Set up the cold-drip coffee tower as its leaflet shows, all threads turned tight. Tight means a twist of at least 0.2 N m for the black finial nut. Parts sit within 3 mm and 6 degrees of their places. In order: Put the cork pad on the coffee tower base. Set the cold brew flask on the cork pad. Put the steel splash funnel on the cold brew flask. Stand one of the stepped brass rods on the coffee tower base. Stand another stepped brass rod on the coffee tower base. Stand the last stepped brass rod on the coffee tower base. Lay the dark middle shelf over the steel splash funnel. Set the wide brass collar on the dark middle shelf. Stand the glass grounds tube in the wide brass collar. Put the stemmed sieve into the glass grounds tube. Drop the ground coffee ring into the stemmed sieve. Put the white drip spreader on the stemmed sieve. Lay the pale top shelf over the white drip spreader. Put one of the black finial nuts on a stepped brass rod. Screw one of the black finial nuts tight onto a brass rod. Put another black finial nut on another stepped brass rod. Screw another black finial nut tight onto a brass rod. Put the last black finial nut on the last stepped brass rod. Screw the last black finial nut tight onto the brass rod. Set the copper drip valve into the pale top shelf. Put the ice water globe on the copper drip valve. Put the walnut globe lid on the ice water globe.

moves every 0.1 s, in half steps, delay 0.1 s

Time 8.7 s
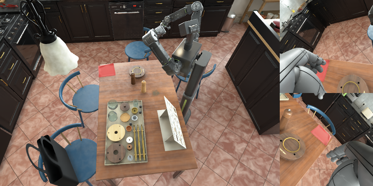C554 R551781644500600500402500479081t513490603i518589604m503590605r489590602l476588586e636700637 L532769601500600500584500446078t513510603i516411604m503429603r489422603l477417588e522699522

Lm502525467r502535457l505544462
Lm501508481
Lm500502492
Lm500500495
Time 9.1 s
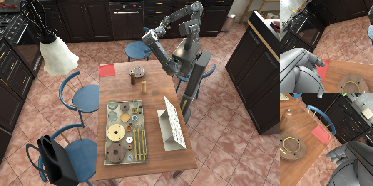C554 R551781644500600500402500479081t513490603i518589604m503590605r489590602l476588586e636700637 L532769601500600500584500446060t513511603i513412604m505463567r492467560l482468555e522699522

Lr500500498l500500498 E503500
E517501
Ll500500498 E541503
Lr500500499 E570506
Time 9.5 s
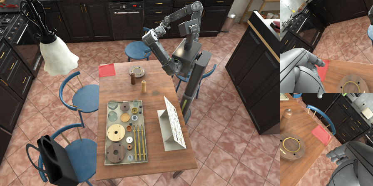C554 R551781644500600500402500479081t513490603i518589604m503590605r489590602l476588586e636700637 L532769601500600500584500446060t513511603i513412604m505463563r492467558l482468552e522699522

E600508
E626510
Lr500499499l500499499 E647511
E660512
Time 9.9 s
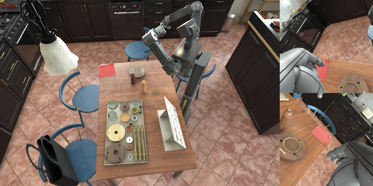C554 R551781644500600500402500479081t513490603i518589604m503590605r489590602l476588586e636700637 L532769601500600500584500446060t513511603i513412604m505463563r492467557l482468551e522699522

E666513
E665513
E656512
E639511
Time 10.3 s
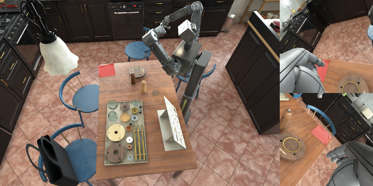C554 R551781644500600500402500479081t513490603i518589604m503590605r489590602l476588586e636700637 L532769601500600500584500446060t513511603i513412604m505463563r492467556l482467550e522699522

E616509
E587507
E555504
hold
